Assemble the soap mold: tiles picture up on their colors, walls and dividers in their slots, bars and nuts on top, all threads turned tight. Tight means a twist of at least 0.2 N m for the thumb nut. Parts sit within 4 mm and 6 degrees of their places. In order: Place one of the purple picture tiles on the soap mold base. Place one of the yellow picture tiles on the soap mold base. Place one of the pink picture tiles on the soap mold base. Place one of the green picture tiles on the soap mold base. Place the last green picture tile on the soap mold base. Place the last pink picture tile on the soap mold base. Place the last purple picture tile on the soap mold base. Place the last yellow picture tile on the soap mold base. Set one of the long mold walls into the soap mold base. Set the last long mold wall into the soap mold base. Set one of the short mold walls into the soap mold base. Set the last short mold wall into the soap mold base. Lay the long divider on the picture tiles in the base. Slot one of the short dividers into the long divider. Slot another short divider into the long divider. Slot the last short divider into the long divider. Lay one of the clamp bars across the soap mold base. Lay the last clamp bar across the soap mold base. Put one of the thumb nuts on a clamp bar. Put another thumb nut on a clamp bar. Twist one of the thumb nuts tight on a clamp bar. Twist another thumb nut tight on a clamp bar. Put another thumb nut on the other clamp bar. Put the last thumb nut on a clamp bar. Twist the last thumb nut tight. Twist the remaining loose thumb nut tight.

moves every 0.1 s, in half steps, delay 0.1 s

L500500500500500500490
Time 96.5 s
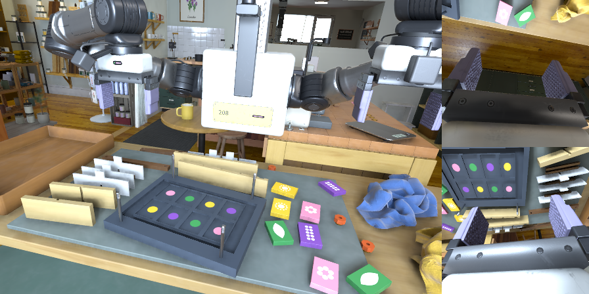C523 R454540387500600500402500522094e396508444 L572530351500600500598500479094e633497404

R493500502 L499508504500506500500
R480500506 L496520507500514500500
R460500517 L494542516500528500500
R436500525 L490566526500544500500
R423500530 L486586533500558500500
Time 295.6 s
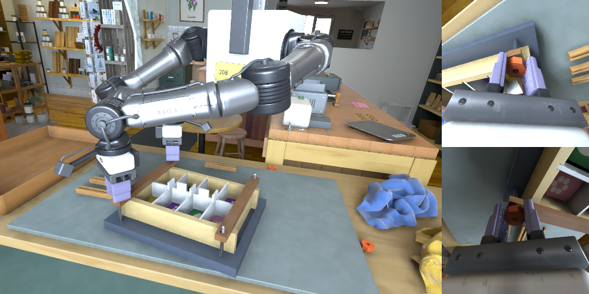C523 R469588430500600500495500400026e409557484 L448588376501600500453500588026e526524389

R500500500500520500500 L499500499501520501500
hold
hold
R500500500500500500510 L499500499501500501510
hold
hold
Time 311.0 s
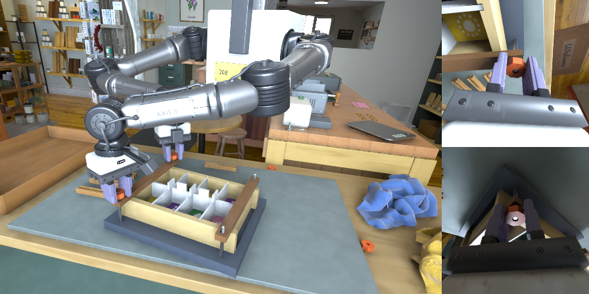C523 R469589430500600500584500553026e403537478 L447589376500600500443500418027e526526390

hold
hold
R500500500500520500500
R500500500500544500500
R500500500500554500500
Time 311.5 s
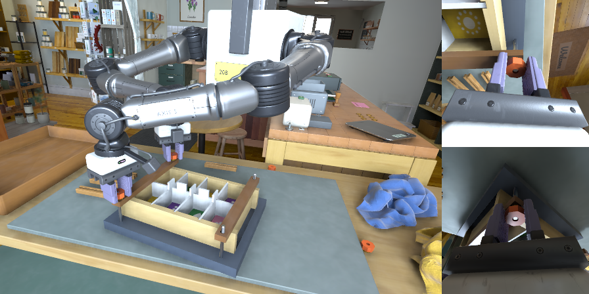C523 R469589430500600500591500540026e403539478 L447589376500600500444500417026e526526390

R500500500500554500500
R500500500500554500500
R500500500500552500500
R500500500500540500500
R500500500500526500500
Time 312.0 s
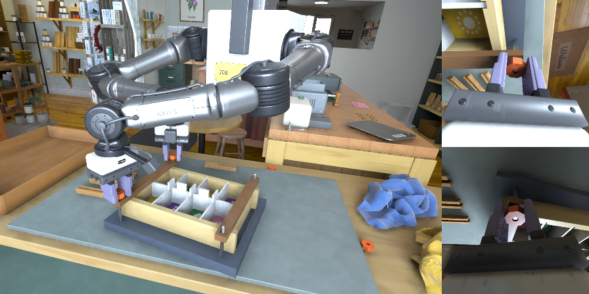C523 R469589430500600500600500496026e404542479 L447589376500600500444500417026e526526390

R500500500500520500500
R500500500500520500500
R500500500500520500500
R500500500500520500500
R500500500500520500500
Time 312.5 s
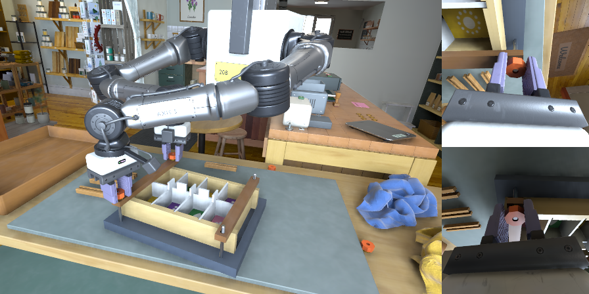C523 R469589430500600500598500479026e405544480 L447589376500600500444500417026e526526390

R500500500500522500500
R500500500500522500500
R500500500500520500500
R500500500500520500500
R500500500500524500500
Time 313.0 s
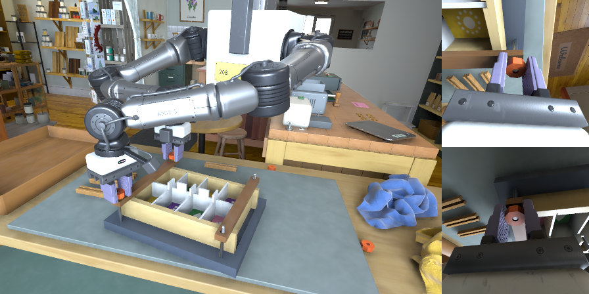C523 R469589430500600500593500463026e405545480 L447589376500600500444500417026e526526390

R500500500500536500500
R500500500500546500500
R500500500500540500500
R500500500500528500500
R500500500500522500500
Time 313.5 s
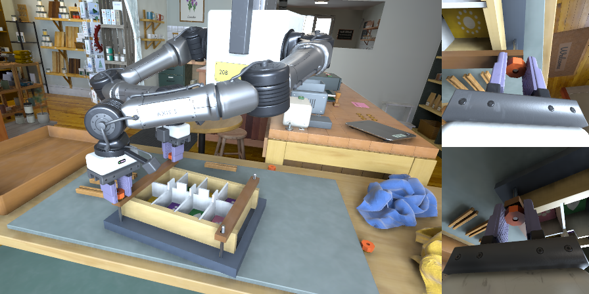C523 R469589430500600500578500437026e406548481 L447589376500600500444500417026e526526390

R500500500500498500500 L500500500500500500500
hold
hold
hold
hold
L500500500500522500500
